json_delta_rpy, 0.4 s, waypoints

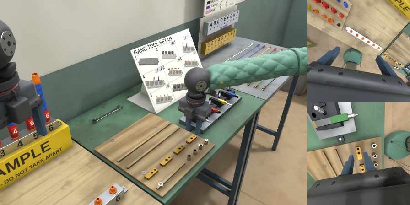R 538 -545 923, -1 -1 -100, -96 28 0, 30. L 744 6 1207, 0 0 -100, 0 -100 0, 110. Camera 350 268 1559, 33 -78 -53, -92 -40 0

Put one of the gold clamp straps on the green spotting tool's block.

{"right": {"position": {"x": 0.7, "y": 6.7, "z": -5.0}, "rotation": {"roll": 0.3, "pitch": -0.3, "yaw": -1.2}, "grip": 0.28}, "left": {"position": {"x": -0.8, "y": 0.2, "z": 0.6}, "rotation": {"roll": -0.1, "pitch": -0.1, "yaw": 0.0}}}
